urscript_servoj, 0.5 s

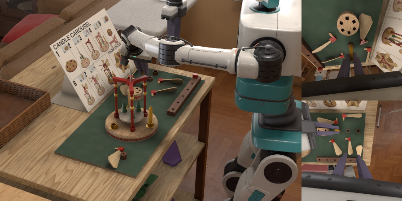R joints 98 54 -86 113 -81 98 -100, 411 -235 205, -1 1 -100, -35 -94 0, 34. L joints 86 -9 -104 44 -58 59 124, 524 -176 83, -9 -49 -87, 99 -17 0, 13. Torso joints 364. Base. Camera 119 1633 1109, 17 -83 -53, -98 -20 0
servoj([1.7175, 0.9495, -1.5015, 1.9691, -1.4060, 1.7098, -1.7532]) # right
rq_move(186) # right
servoj([1.5080, -0.1562, -1.8087, 0.7730, -1.0119, 1.0358, 2.1622]) # left
rq_move(230) # left
set_torso([0.364])
set_base([0.000, 0.000, 0.0000])

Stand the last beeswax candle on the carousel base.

servoj([1.6045, -0.1254, -1.7605, 0.7650, -0.9745, 1.1404, 2.1605]) # left
rq_move(239) # left
